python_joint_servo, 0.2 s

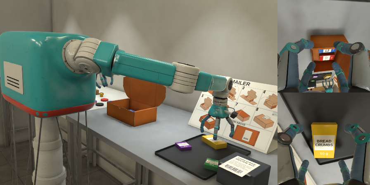R joints 53 65 -55 62 84 -80 -107, 515 -524 62, 0 0 -100, -38 92 0, 104, tips 0 -59 123, 59 0 123, 0 59 123, -60 0 124. L joints 45 44 -29 110 73 -97 -79, 454 183 166, 13 -34 -93, 73 66 -14, 56, tips 0 35 123, 35 0 123, 0 -35 123, -35 0 123. Torso joints 508. Base. Camera -454 -991 448, 70 68 -21, 71 -71 4
right.servo_j([0.918, 1.137, -0.962, 1.082, 1.460, -1.404, -1.868])
right.gripper.move(0.104)
right.move_thumb(0.000, -0.059, 0.123)
right.move_index(0.059, 0.000, 0.123)
right.move_middle(0.000, 0.059, 0.123)
right.move_ring(-0.060, 0.000, 0.124)
left.servo_j([0.791, 0.760, -0.503, 1.928, 1.271, -1.689, -1.383])
left.gripper.move(0.056)
left.move_thumb(0.000, 0.035, 0.123)
left.move_index(0.035, 0.000, 0.123)
left.move_middle(0.000, -0.035, 0.123)
left.move_ring(-0.035, 0.000, 0.123)
torso.move(0.508)
base.move(0.000, 0.000, 0.000)

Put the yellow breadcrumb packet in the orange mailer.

right.servo_j([0.911, 1.116, -1.007, 1.051, 1.471, -1.350, -1.878])
right.gripper.move(0.090)
right.move_thumb(0.000, -0.054, 0.123)
right.move_index(0.047, 0.000, 0.123)
right.move_middle(0.000, 0.048, 0.123)
right.move_ring(-0.049, 0.000, 0.124)
left.gripper.move(0.057)
left.move_index(0.036, 0.000, 0.123)
